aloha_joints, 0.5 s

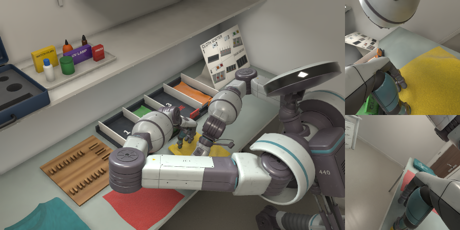R joints 113 20 -92 130 61 -51 23, 401 226 28, 0 14 -99, -3 99 14, 42, tips 18 6 154, 30 68 155, 6 69 155. L joints 132 50 -109 120 105 -42 -28, 593 51 20, 0 -1 -100, -3 100 -1, 40, tips 17 -8 153, 30 -68 154, 6 -68 154. Torso joints 310. Base. Camera -143 965 1131, 53 -57 -63, -72 -69 2
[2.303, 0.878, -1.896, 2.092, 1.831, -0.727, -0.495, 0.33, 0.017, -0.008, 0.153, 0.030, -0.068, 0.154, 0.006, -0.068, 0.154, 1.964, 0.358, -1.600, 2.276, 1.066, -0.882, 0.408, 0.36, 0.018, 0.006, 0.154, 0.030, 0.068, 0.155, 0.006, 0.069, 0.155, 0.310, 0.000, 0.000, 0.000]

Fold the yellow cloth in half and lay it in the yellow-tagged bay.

[2.302, 0.879, -1.896, 2.092, 1.831, -0.727, -0.496, 0.33, 0.018, -0.008, 0.153, 0.030, -0.068, 0.154, 0.006, -0.069, 0.155, 1.950, 0.334, -1.609, 2.290, 1.013, -0.888, 0.461, 0.22, 0.023, 0.010, 0.155, 0.030, 0.068, 0.155, 0.006, 0.069, 0.155, 0.310, 0.000, 0.000, 0.000]
